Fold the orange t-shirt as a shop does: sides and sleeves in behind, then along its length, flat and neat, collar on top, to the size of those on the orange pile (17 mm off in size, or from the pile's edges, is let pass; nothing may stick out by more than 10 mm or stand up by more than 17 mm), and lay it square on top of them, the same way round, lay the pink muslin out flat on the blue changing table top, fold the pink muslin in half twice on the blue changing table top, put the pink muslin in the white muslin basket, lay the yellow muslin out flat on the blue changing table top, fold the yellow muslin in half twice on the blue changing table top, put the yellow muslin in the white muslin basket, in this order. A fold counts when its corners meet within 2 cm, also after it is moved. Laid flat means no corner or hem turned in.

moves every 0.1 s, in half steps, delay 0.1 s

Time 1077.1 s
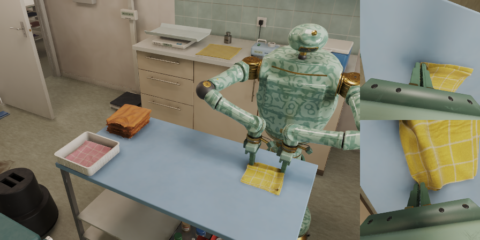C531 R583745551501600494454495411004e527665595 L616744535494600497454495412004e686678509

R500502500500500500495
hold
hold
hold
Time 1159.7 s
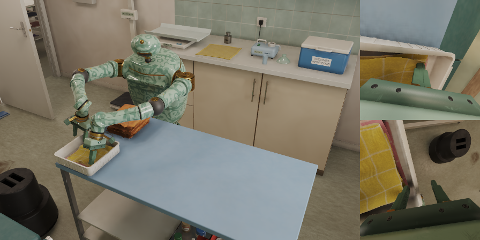C531 R359738598474596506414474544056e353676664 L387742548478589459458454422000e464692603

L500502502
L500502500
L502502500
hold
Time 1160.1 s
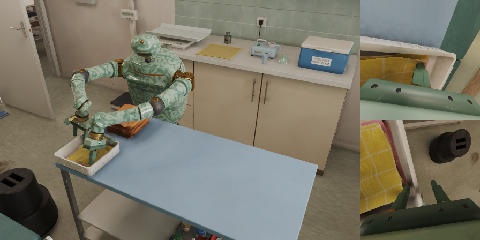C531 R359738598474596506414474544056e353676664 L387743548478589459458454422000e464692603

hold
L500502502
hold
R500498500
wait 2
R504504500500502500500
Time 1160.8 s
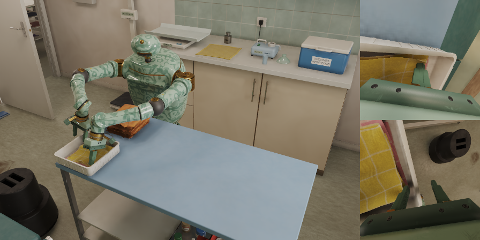C531 R359738598474596506414474544056e353676664 L387743548478588459458453422000e464692603

R506512498
R506514498
R504510500
R504506500
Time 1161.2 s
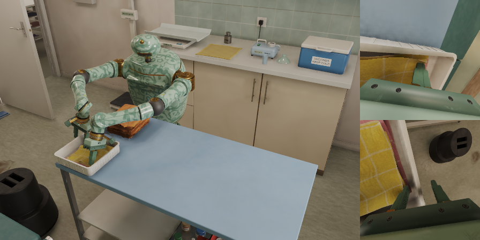C531 R360740598474596506415474545056e353678664 L387743548478588459458453422000e464692603

R502502500
hold
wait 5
R500502502
hold
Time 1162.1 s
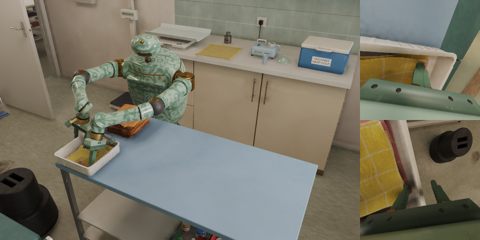C531 R361741598474596506415474545056e353678663 L387743548478588459458453422000e464692603

R500500500
hold
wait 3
R502502502
hold
